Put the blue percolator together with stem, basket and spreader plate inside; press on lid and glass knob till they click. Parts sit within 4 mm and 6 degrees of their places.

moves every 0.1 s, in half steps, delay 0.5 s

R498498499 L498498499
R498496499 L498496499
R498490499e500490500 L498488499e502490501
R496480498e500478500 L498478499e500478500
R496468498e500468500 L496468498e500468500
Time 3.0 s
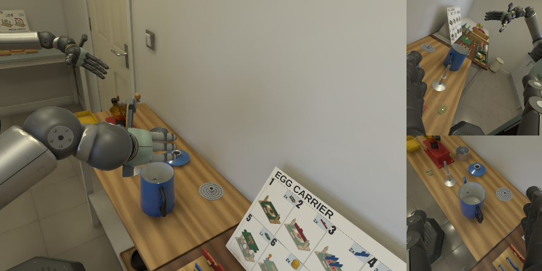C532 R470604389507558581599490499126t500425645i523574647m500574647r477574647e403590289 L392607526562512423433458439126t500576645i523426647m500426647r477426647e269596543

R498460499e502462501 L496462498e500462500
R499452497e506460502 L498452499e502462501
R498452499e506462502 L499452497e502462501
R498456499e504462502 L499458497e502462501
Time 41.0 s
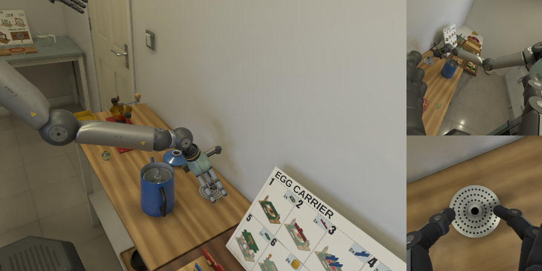C532 R518685452548587514528500404050t500465645i523600632m500533647r477601631e409609412 L368549556562512423433458439126t500576645i523426647m500426647r477426647e245538573

R499528497t500503499m500496499
R499524497t500507498i500502498m500490497r500501499
R499514497t500502499i500504497m500498499r500502498
R499508497t500505499i500503498m500493499r500502498
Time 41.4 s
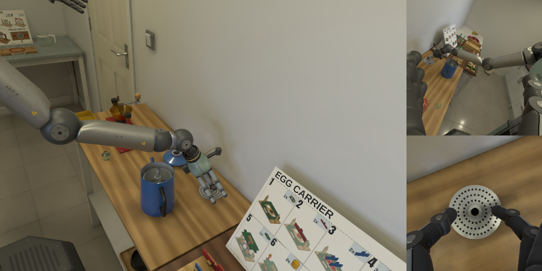C532 R518688452548586514528500404042t500469645i523599632m500529647r477601631e410608413 L368549556562512423433458439126t500576645i523426647m500426647r477426647e245538573

R499502497t500500501i500504496m500502502r500503497
Ri500502498m500502501r500504496
hold
Ri500504497
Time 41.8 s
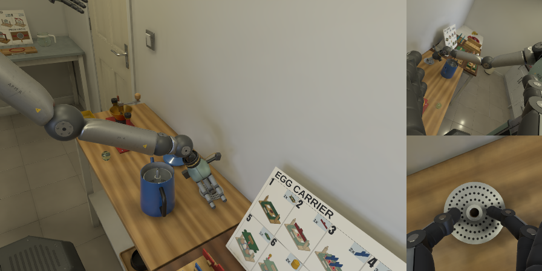C532 R518693452548587514528500404029t500474644i523599633m500521645r477600632e412606415 L368549556562512423433458439126t500576645i523426647m500426647r477426647e245538573

Rt500502500i500503498m500498500r500503497
R497500497t500505500m500495500
R497502497t500505500
Rt500505500m500495500
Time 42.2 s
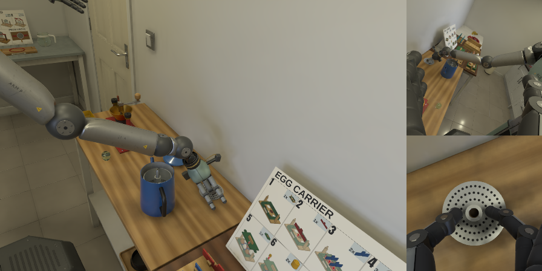C532 R518694452548586514528500404031t500475645i523600631m500523647r477599632e413606415 L368549556562512423433458439126t500576645i523426647m500426647r477426647e245538573

Rt500505500m500495500
Rt500505500m500495500
Rt500501499m500498499
R498500499t500505498i500499500m500491497r500503498
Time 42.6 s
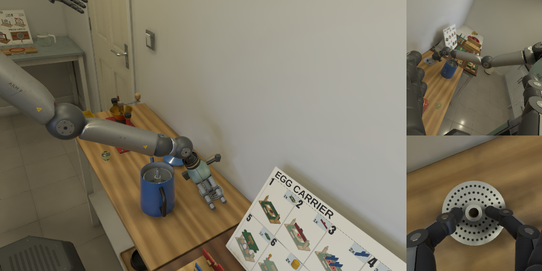C532 R518694452548587514528500404025t500478645i523602630m500520647r477599633e413606415 L368549556562512423433458439126t500576645i523426647m500426647r477426647e245538573

Rt500510496i500497503m500484493r500499500
Rt500513495i500494505m500481492r500496503
R499494497i500493505r500494505
R499480497t500513495i500493505m500482492r500494505
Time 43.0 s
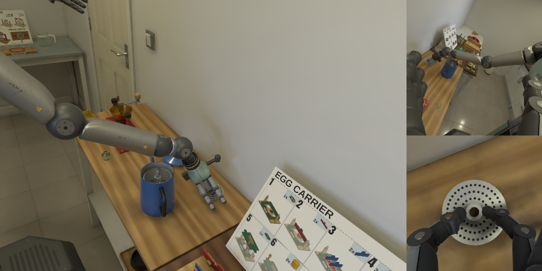C532 R518694452548586514528500404019t500481645i523601630m500518647r477599633e413606415 L368549556562512423433458439126t500576645i523426647m500426647r477426647e245538573

R496458498i500493505r500493505e490512483
R496432500i500493504m500481492r500494504e483518478
R494412498i500494504r500495503e481518479
R490400498i500495503r500495503e480516485
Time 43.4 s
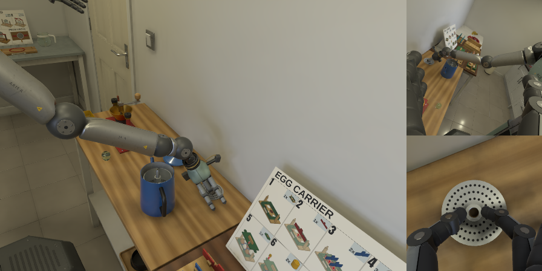C532 R518694452548586514528500404017t500481645i523595635m500516646r477596634e413606415 L368549556562512423433458439126t500576645i523426647m500426647r477426647e245538573

R484394496500504500500i500495503r500495503e479516489
R468400489502510501500i500497501r500495503e470520488
R450406479502516501500
R432418472500522500500i500498501r500497501
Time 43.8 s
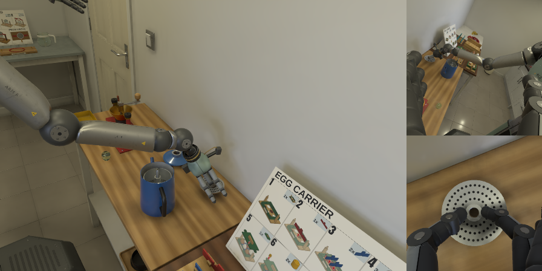C532 R518681452548586514528500404017t500482644i523587641m500516646r477589640e408610410 L368549556562512423433458439126t500576645i523426647m500426647r477426647e245538573

R422432470500526500500i500496502
R412446466500528500500
R407458464500530500500r500497501
R404472460500532500500r500496502
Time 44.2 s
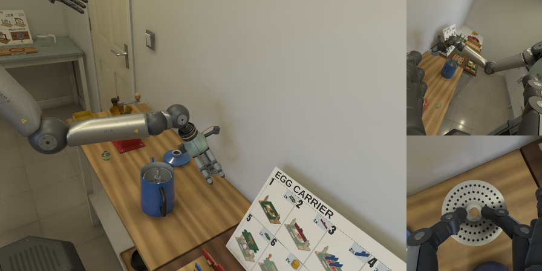C532 R512659449549586511521500402017t500482644i523582643m500516646r477584643e401615407 L368549556562512423433458439126t500576645i523426647m500426647r477426647e245538573

R402486459500534500500
R404504460500532500500
R416522463500528500500
R444534473499520502500
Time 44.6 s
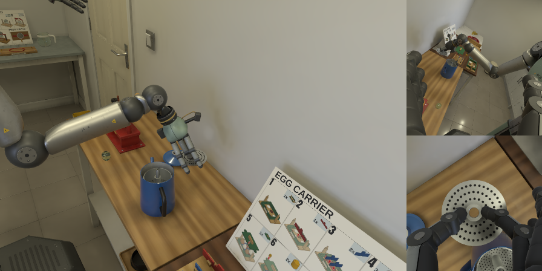C532 R494646442551586500500500400017t500482644i523579645m500516646r477581643e391619394 L368549556562512423433458439126t500576645i523426647m500426647r477426647e245538573

R472536484499510502500
R490524494
hold
hold
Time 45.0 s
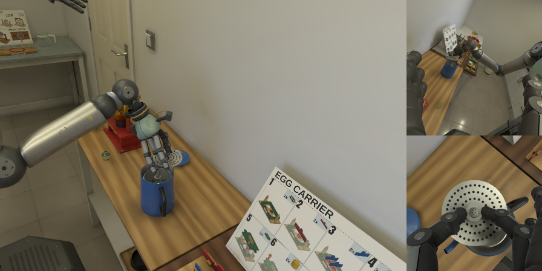C532 R474646434551585488478500403017t500482644i523579645m500516646r477578645e390614373 L368549556562512423433458439126t500576645i523426647m500426647r477426647e246538573

R499500497
hold
hold
hold
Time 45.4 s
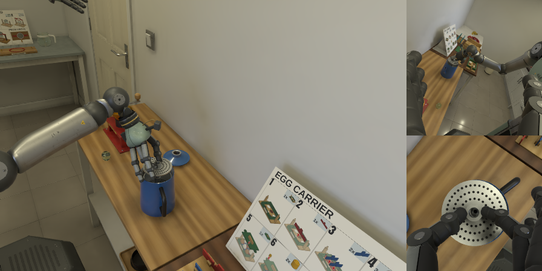C532 R470651432550586485473499404017t500482644i523579645m500516646r477578645e389613369 L368549556562512423433458439126t500576645i523426647m500426647r477426647e246538573

R501500498
hold
hold
hold
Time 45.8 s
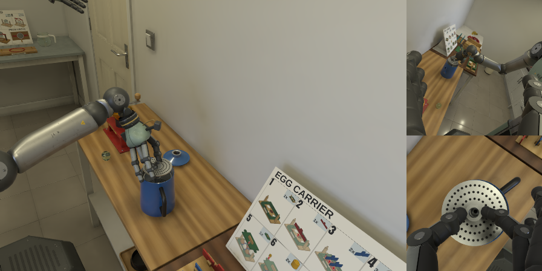C532 R470651432549586485473499404017t500482644i523579645m500516646r477578645e389613370 L368549556562512423433458439126t500576645i523426647m500426647r477426647e246538573

R498506495
R499512493
R498514495
R499514497
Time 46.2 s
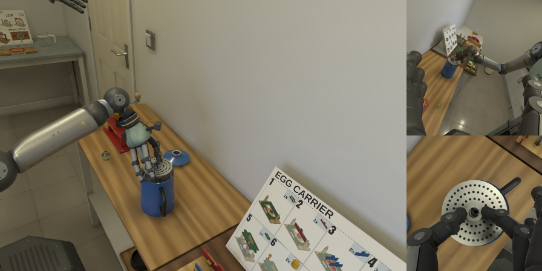C532 R470651432549586485473499404017t500482644i523579645m500516646r477578645e389613370 L368549556562512423433458439126t500576645i523426647m500426647r477426647e246538573

R499516497
R499518497
R497522497
R497524497
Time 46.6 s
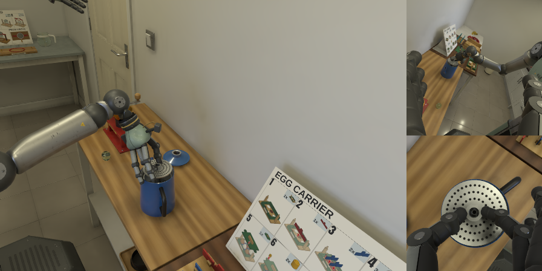C532 R470653432549586485473499404017t500482644i523579645m500516646r477578645e388614369 L368549556562512423433458439126t500576645i523426647m500426647r477426647e246538573

R499522497
R498514499
R498508499
R499502497
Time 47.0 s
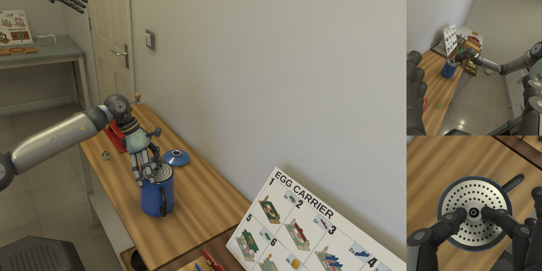C532 R470657431549586485473499404017t500482644i523579645m500516646r477578645e387614370 L368549556562512423433458439126t500576645i523426647m500426647r477426647e246538573

hold
hold
R499498497t500509497i500499500m500486495
Rt500503499m500495499
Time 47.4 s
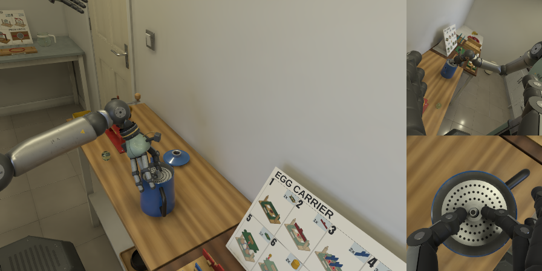C532 R470661432550586485473499404017t500482644i523579645m500516646r477578645e387614370 L368549556562512423433458439126t500576645i523426647m500426647r477426647e246538573

Rt500499500i500501500m500501500
R501498498i500501500
Rt500499500
Rt500499500m500500499
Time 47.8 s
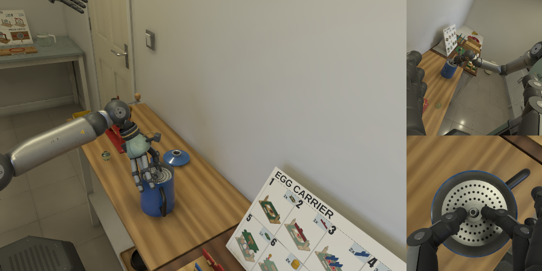C532 R470661432549586485473499404017t500482644i523578645m500516646r477578645e387614370 L368549556562512423433458439126t500576645i523426647m500426647r477426647e246538573

R499498497t500497500m500502500
Rt500492500i500508496m500508500r500508496
Ri500513492r500514492
Rt500495500i500517489r500516491
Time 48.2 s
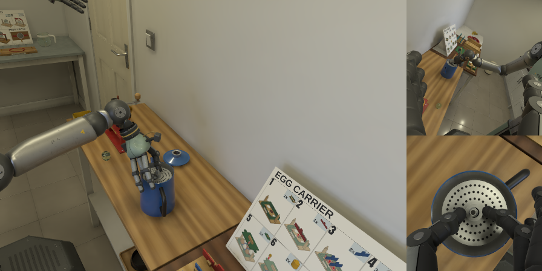C532 R470661431549586485473499404020t500480645i523579645m500518646r477578645e387614370 L368549556562512423433458439126t500576645i523426647m500426647r477426647e246538573

R499496497t500499500i500515489m500501500r500515490
R499480497t500497500i500512491m500503500r500512491
R500458500t500494500m500506500r500506495
R506442522500494500500t500491500m500510500
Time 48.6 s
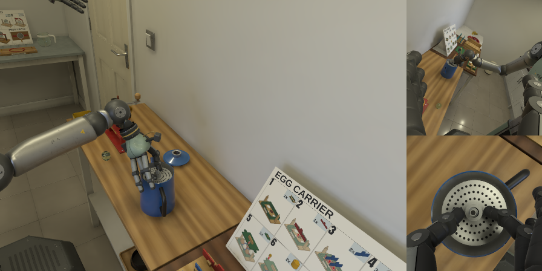C532 R470661431549586485473499404031t500475645i523585642m500523646r477584642e387614370 L368549556562512423433458439126t500576645i523426647m500426647r477426647e246538573

R512438550500486500500t500489500m500511500r500504496e524506536
R517454574500480500500t500488500i500501499m500512500r500504496e525512556
R522472589501476498500
R524486599501472498500r500502498
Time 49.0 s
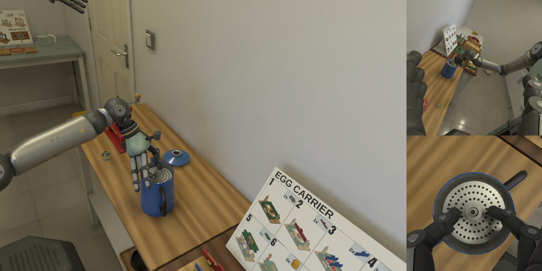C532 R470656432550586485473499404038t500471645i523601631m500527646r477598633e388614369 L368549556562512423433458439126t500576645i523426647m500426647r477426647e246538573

R524496599500470500500
R523506596500472500500t500498500
R524512599503472499500
R525520597503472499500r500505495
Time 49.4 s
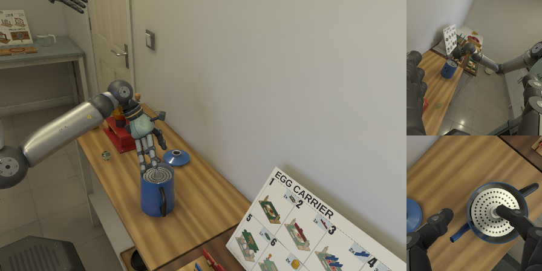C532 R474647447551585492487499401062t500460645i523602629m500540647r477599633e393615380 L368549556562512423433458439126t500576645i523426647m500426647r477426647e246538573

R524528594501472498500
R523536592501474498500
R522546587503476499500
R521558576503478499500e515486558
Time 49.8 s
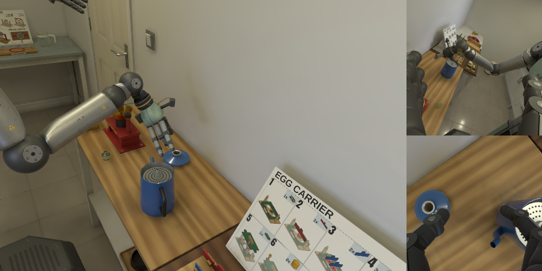C532 R479648469552585504508499400067t500457645i523603629m500542646r477597634e397617396 L368549556562512423433458439126t500576645i523426647m500426647r477426647e246538573

R519572564503480499500e518482551
R515582543503486499500e512486540
R507584520e505492530
R501570503500498500500e503494519
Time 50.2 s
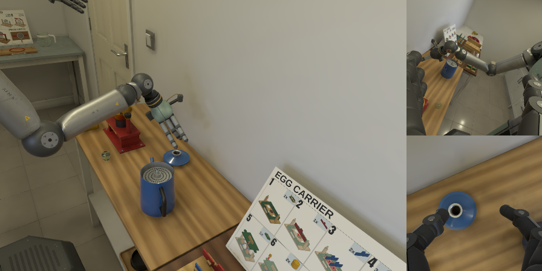C532 R484656490550585514528499404067t500457645i523603629m500542646r477598633e400615411 L368549556562512423433458439126t500576645i523426647m500426647r477426647e245538573

R500550496
R500526494
hold
R499500497
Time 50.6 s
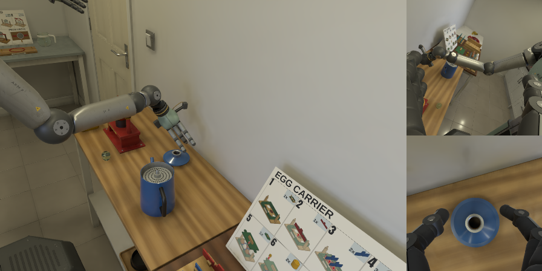C532 R487673502549585520538500407068t500457645i523603629m500542646r477598633e402612420 L368549556562512423433458439126t500576645i523426647m500426647r477426647e245538573

hold
Rt500501500m500499500
R492500494t500505500m500495500
R482504490
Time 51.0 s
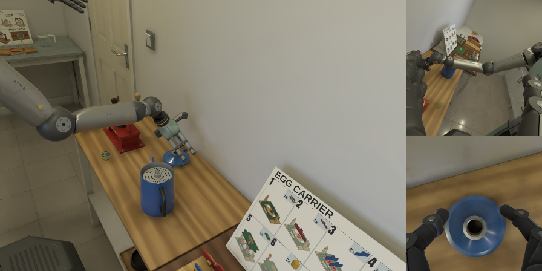C532 R487680502549585520538500408068t500457645i523603629m500542646r477598633e403612421 L368549556562512423433458439126t500576645i523426647m500426647r477426647e245538573

R476508490t500505500m500495500
R476510490t500505500m500495500
R480514492t500505500m500495500
R488520493t500502500m500497500
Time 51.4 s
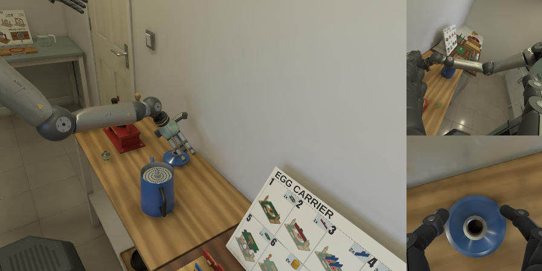C532 R486680502549585520538500407066t500457645i523603629m500541646r477598633e402612421 L368549556562512423433458439126t500576645i523426647m500426647r477426647e245538573

R493522495t500506499i500497502m500491499r500503497
R497524497t500502500i500501500m500499500r500505496
R499518497t500505499i500499501m500493499r500504496
R499510497t500500501i500502499m500503500r500505496
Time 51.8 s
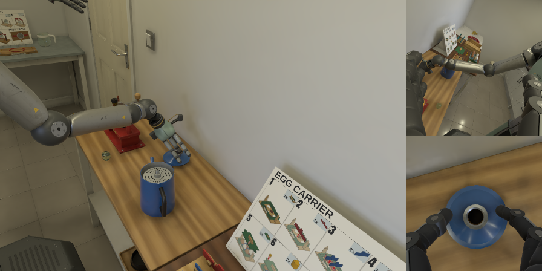C532 R482682500549585520538500407054t500463645i523603629m500535647r477598633e399614418 L368549556562512423433458439126t500576645i523426647m500426647r477426647e245538573

Rt500499500
R500500496r500503497
Rt500499500r500503497
hold
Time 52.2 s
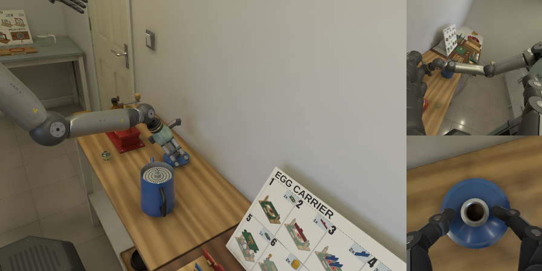C532 R481687500549585520538500407046t500466645i523602630m500530646r477599632e399615419 L368549556562512423433458439126t500576645i523426647m500426647r477426647e245538573

Rr500504496
hold
hold
R501496498
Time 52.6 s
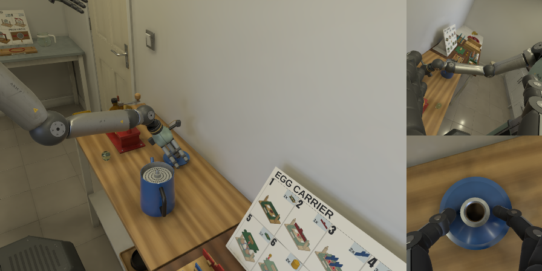C532 R481688500549585520538500407049t500466645i523603629m500532646r477600632e399615419 L368549556562512423433458439126t500576645i523426647m500426647r477426647e245538573

hold
hold
hold
R499502497t500503500m500498501r500503497
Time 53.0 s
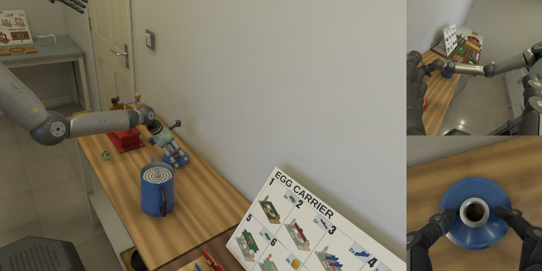C532 R481688500549585520538500407049t500466645i523603629m500533646r477600632e399615419 L368549556562512423433458439126t500576645i523426647m500426647r477426647e245538573

R498504495t500505500m500496501
hold
Rt500505500m500495500r500503497
Rt500505500m500494500
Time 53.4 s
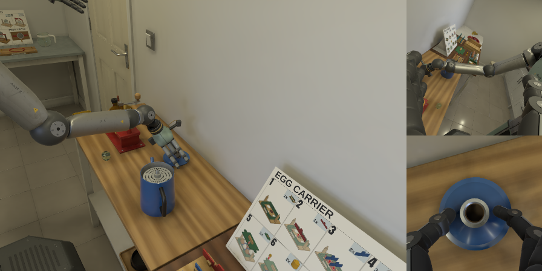C532 R481688500549585520538500407049t500466645i523603629m500533646r477600632e399614419 L368549556562512423433458439126t500576645i523426647m500426647r477426647e245538573

Rt500505500m500494500
Rt500502500m500494500
Rt500509497i500499501m500486495r500502498
R501496498t500519493i500496504m500471488r500499500
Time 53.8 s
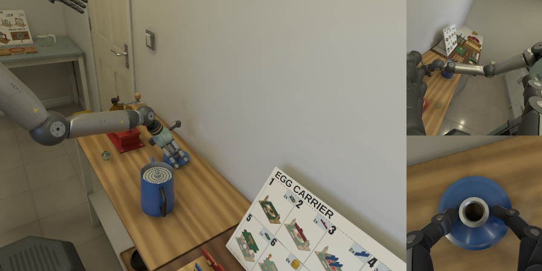C532 R481688499549585520538500407041t500470645i523603629m500529647r477599632e398615419 L368549556562512423433458439126t500576645i523426647m500426647r477426647e245538573

R499480497t500527489i500493506m500461480r500497503
R499458497i500493506m500463481r500495504
R497432492t500527490i500494505m500462481r500496503e503502477
R494412484500502500500t500526490i500493505r500495503e503504471
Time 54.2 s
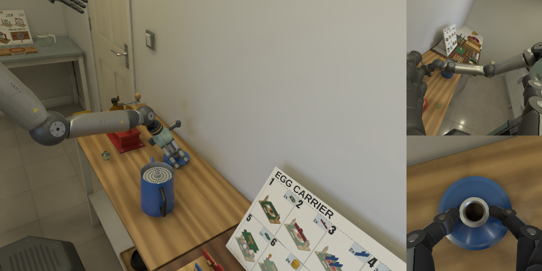C532 R481688499549585520538500407036t500472645i523603629m500525647r477599633e398615419 L368549556562512423433458439126t500576645i523426647m500426647r477426647e245538573

R492402466500506500500i500494504r500496503e497506466
R490404450502508501500e490508461
R487408436500510500500i500495503r500495503
R486418425500512500500i500494503r500498501
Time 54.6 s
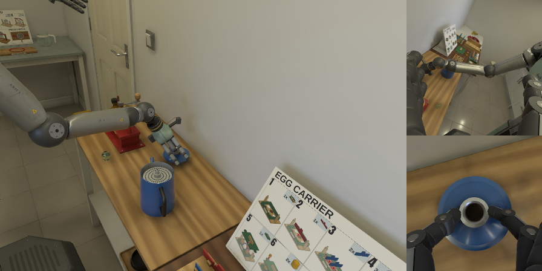C532 R481680499549585520538500407033t500474644i523596635m500524646r477593637e398615416 L368549556562512423433458439126t500576645i523426647m500426647r477426647e245538573

R486426418500514500500
R485434411500516500500i500495503r500498501
R483440406500516500500i500494503r500497502
R483446404500516500500
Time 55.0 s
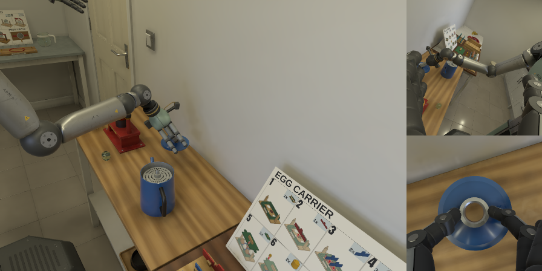C532 R479660489550585517533500405033t500474644i523589639m500524646r477589640e396617407 L368549556562512423433458439126t500576645i523426647m500426647r477426647e245538573

R483452400500518500500
R483462395500518500500
R484474392498520499500
R483490394498520499500
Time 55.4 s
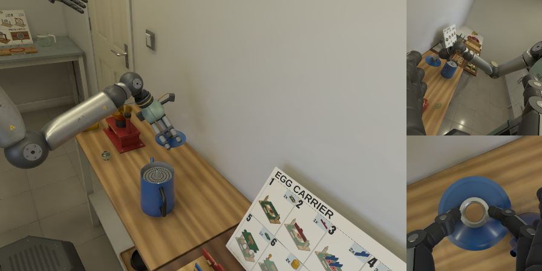C532 R476645471552585512522500402033t500474644i523583643m500524646r477586642e391619396 L368549556562512423433458439126t500576645i523426647m500426647r477426647e245538573

R485516405500516500500i500498500r500501499
R487538421500514500500
R492546451
R498540478500504500500r500498501
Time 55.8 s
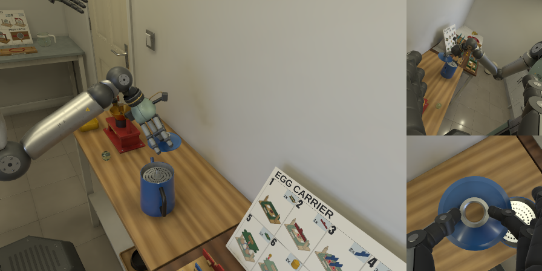C532 R473637448553584505509500400033t500474644i523579645m500524646r477584643e384620385 L368549556562512423433458439126t500576645i523426647m500426647r477426647e246538573

R499526491
hold
hold
Rr500498501
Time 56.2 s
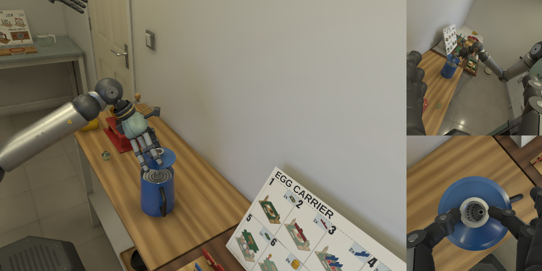C532 R470643432554584499499500400033t500474644i523577645m500524646r477585642e375620376 L368549556562512423433458439126t500576645i523426647m500426647r477426647e246538573

R499500497
R499508497498500499500
R499516497
R499520497
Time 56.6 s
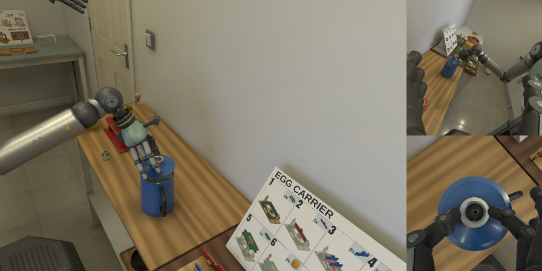C532 R470646431554584499498500400033t500474644i523577645m500524646r477583643e374620375 L368549556562512423433458439126t500576645i523426647m500426647r477426647e246538573

R499520497
R499518497
R498516499
R498516499
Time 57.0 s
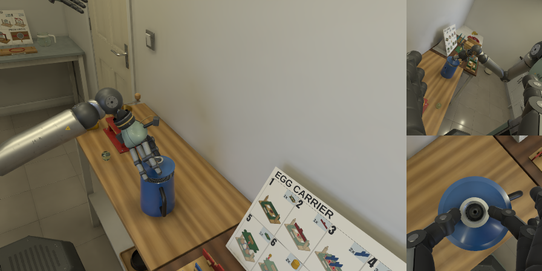C532 R470648431554584498498499400033t500474644i523577645m500524646r477582644e374619373 L368549556562512423433458439126t500576645i523426647m500426647r477426647e246538573

R499516497
R497518497
R497524497
hold
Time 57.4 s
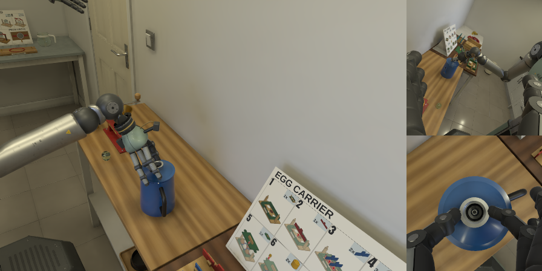C532 R470652431554584498498499400033t500474644i523577645m500524646r477582644e374619372 L368549556562512423433458439126t500576645i523426647m500426647r477426647e246538573

hold
R499510497
R497502497
R497498497
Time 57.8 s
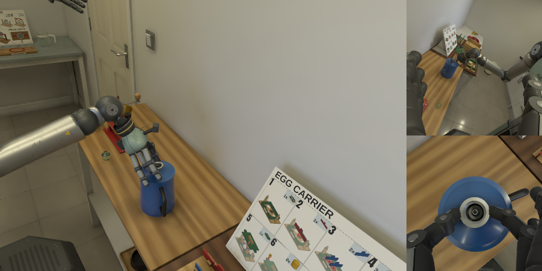C532 R470653431555583498498499400032t500475644i523577645m500525646r477582644e374619372 L368549556562512423433458439126t500576645i523426647m500426647r477426647e246538573

R499496497
R497496497
R497496497
hold
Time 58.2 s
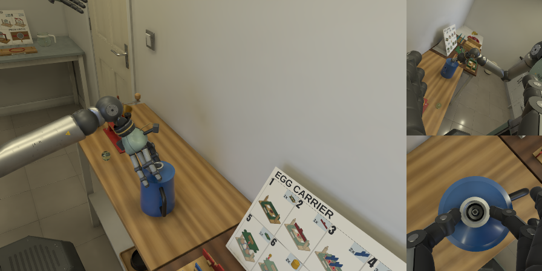C532 R470653431554584498498499400032t500475644i523577645m500525646r477582644e374619372 L368549556562512423433458439126t500576645i523426647m500426647r477426647e246538573

hold
R499498497t500520493m500470487r500499500
R499500497t500507498m500489497
Rt500499500m500500501r500501500
